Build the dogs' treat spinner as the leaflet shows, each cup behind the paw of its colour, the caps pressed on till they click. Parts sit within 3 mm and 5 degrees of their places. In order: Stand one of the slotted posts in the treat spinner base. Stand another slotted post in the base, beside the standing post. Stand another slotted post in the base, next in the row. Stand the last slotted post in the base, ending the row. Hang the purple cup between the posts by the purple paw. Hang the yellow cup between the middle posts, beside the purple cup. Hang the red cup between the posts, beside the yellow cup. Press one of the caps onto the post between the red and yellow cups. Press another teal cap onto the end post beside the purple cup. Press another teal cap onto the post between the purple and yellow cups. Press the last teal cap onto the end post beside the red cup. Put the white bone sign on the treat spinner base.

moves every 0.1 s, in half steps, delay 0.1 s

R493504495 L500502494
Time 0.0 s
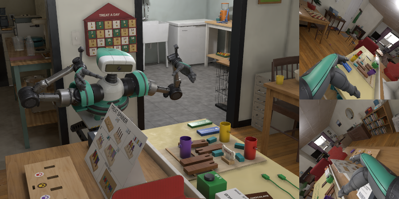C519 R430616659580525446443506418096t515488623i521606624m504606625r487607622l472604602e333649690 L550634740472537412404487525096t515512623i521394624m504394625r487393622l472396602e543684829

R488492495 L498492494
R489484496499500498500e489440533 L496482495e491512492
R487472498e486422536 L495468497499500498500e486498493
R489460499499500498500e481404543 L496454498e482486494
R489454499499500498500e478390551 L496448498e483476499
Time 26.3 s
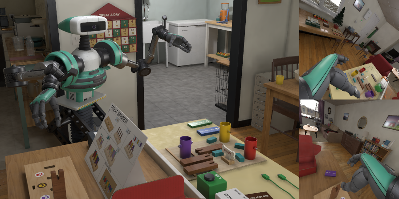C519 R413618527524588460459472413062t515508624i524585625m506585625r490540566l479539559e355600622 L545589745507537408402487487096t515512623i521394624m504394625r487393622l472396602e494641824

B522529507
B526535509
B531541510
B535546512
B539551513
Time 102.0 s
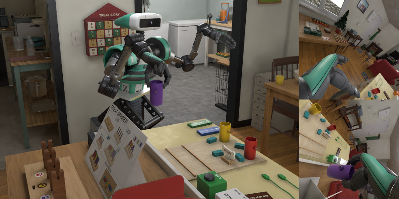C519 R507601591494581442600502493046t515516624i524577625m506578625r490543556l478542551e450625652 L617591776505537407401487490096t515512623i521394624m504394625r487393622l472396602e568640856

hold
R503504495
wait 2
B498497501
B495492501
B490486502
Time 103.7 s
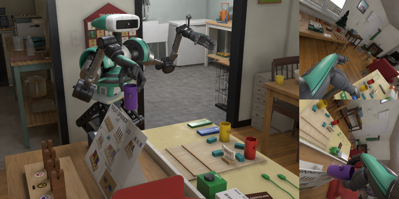C519 R479601577497582442600502498046t515516624i524577625m506578625r490543556l478542551e419625636 L581591766509537408402487486096t515512623i521394624m504394625r487393622l472396602e529640845

B468451506
B471451503
L522512494 B472454505
B474460508
B475466509
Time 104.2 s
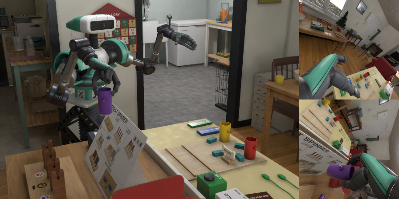C519 R455601564499582443600501500046t515516624i524577625m506578625r490543556l478542551e398625623 L552589756511538408402488483096t515512623i521394624m504394625r487393622l472396602e500642834

B476471508
R500496500 B478475507
L499498496 B482479505
B487484504
B492489502
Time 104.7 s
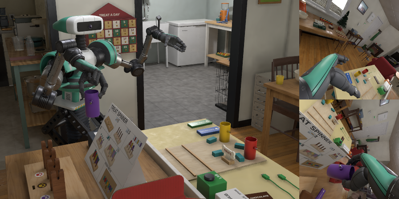C519 R444601559500582442600502503046t515516624i524577625m506578625r490543556l478542551e385624614 L536590753513537408403487481096t515512623i521394624m504394625r487393622l472396602e481642828

hold
L508502503
hold
hold
hold
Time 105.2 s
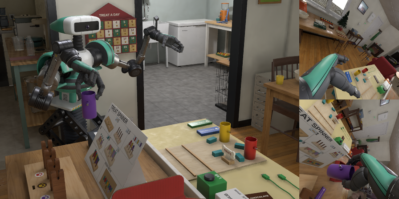C519 R443601557500582442600502503046t515516624i524577625m506578625r490543556l478542551e382624613 L535591752514538408403487480096t515512623i521394624m504394625r487393622l472396602e477642827

hold
hold
hold
R486508481500492500500 L506504498
R462518462500486500500
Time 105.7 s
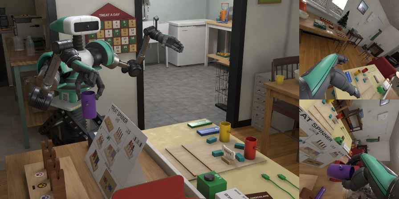C519 R443601557500582442600502503046t515516624i524577625m506578625r490543556l478542551e382624613 L534591752514538408403487480096t515512623i521394624m504394625r487393622l472396602e477642827

R440528443502482499500
R431536433502482499500 L502498496
R430544431503482500500
R434552433501484502500
R438560437500484500500
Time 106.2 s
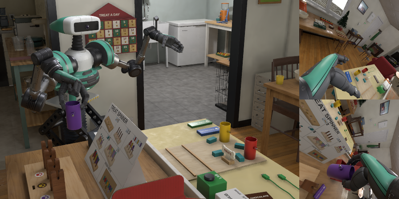C519 R428609545509582444598502518046t515516624i524577625m506578625r490543556l478542551e374625613 L534591752514538408403487480096t515512623i521394624m504394625r487393622l472396602e477643826

R443570441502484499500
R451582450503484500500
R463592458501484502500
R481596472500486500500
R493594482500490500500
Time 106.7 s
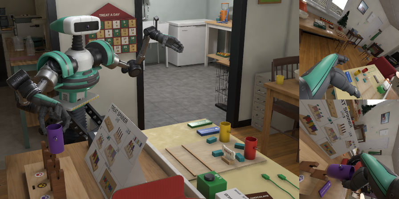C519 R414627532517582446595501532046t515516624i524577625m506578625r490543556l478542551e369628614 L534591752514538408403487480096t515512623i521394624m504394625r487393622l472396602e477643827

R501586492
R503574495
R505560496
R505548496
R505528493
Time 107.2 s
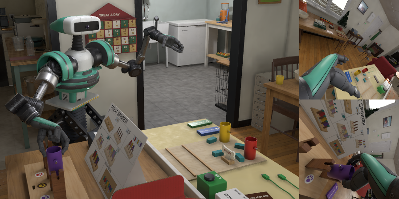C519 R412648531520582447593501536046t515516624i524577625m506578625r490543556l478542551e369637617 L534591752514538408403487480096t515512623i521394624m504394625r487393622l472396602e477643827

hold
hold
R505502496
hold
hold
R506506495500496500500
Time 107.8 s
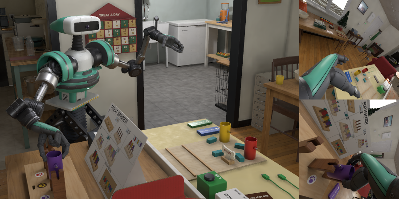C519 R412651531520582447593501536046t515516624i524577625m506578625r490543556l478542551e369639618 L534591752514538408403487480096t515512623i521394624m504394625r487393622l472396602e477643827

R505510496498494501500
R503516495
R503520495
R505524493t501521496m500490498
R506524495
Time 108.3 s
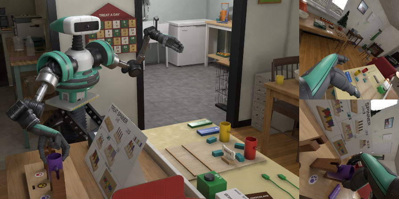C519 R412654531520582447592502538046t515516624i524577625m506578625r490543556l478542551e369640618 L534591752514538408403487480096t515512623i521394624m504394625r487393622l472396602e477643827

R506526495
R505526493
R505526493
R503522495
R505518496
